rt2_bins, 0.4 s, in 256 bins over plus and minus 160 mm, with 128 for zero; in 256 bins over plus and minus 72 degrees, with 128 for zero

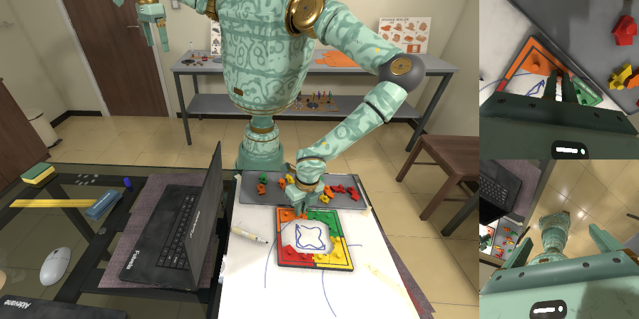R 386 -144 1207, 0 0 -100, 0 -100 0, 110. L 278 458 777, 0 0 -100, -96 28 0, 11. Base. Camera 734 708 1390, -49 -60 -63, -76 65 -3

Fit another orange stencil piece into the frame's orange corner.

0 128 128 128 128 128 128 0 128 127 128 128 128 128 195 128 128 128
